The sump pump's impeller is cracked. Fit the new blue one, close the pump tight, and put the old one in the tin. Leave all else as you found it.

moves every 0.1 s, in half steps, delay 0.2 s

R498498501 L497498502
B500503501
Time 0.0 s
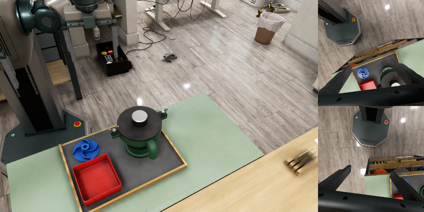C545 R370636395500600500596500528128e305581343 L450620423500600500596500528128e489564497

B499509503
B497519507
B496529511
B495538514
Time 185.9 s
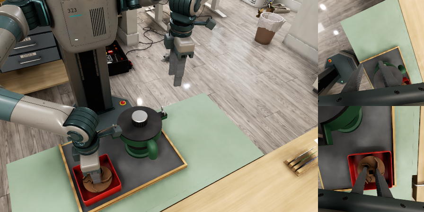C545 R457684346500600501527501404027e376609371 L519630410499600500525500403050e556566487

hold
hold
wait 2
R498500501500500500519
hold
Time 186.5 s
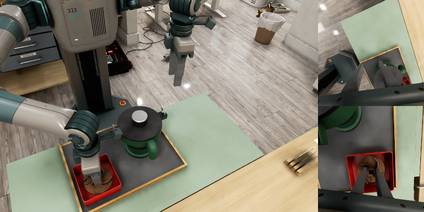C545 R457687346500600500527500404027e376610371 L519630410499600500525500403050e556566487

hold
hold
R499482503
R499458503
R499420503
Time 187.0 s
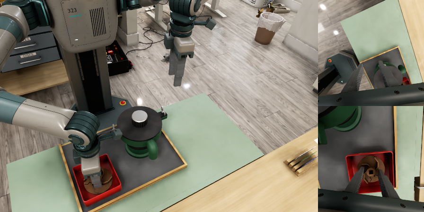C545 R457687346500600501527501404046e376610371 L519630410499600500525500403050e556566487

R498386504
R492360510
R481346518
R468346528500500500534
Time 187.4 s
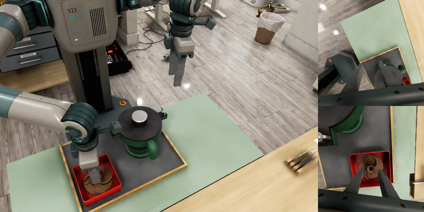C545 R457677346500600500527500404046e376605371 L519630410499600500525500403050e556566487

R460354538
R460376538
R465402532e476448510
R475434521
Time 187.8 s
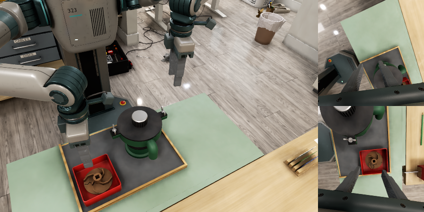C545 R454655349501600500527500404070e371593373 L519630410499600500525500403050e556566487

hold
R494486506
hold
hold
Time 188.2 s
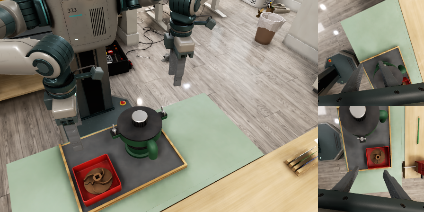C545 R449639354501600500527500404080e367585374 L519630410499600500525500403050e556566487

hold
hold
hold
hold
